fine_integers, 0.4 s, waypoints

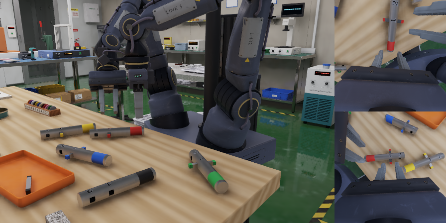R 390 5 916, 30 57 -76, 89 -46 0, 26. L 340 90 921, 0 1 -100, -46 -89 -1, 40. Camera 722 748 1132, -57 -78 -27, -81 59 -1
39023,520,91605,-22697,-13754,-8277,2572,33988,9006,92063,-30460,7420,45,3968

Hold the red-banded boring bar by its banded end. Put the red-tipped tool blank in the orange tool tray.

39564,1649,88737,-22696,-13755,-8275,2572,34027,8980,88679,-30539,7580,-15,3967
